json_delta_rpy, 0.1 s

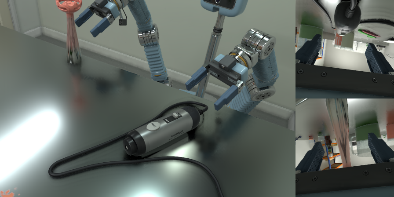R 535 -296 1139, 85 -17 -51, 19 98 0, 94. L 587 200 1120, 85 -25 -46, 29 96 1, 94. Camera 1139 360 1506, -68 -41 -61, -58 81 10

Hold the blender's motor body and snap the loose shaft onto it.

{}
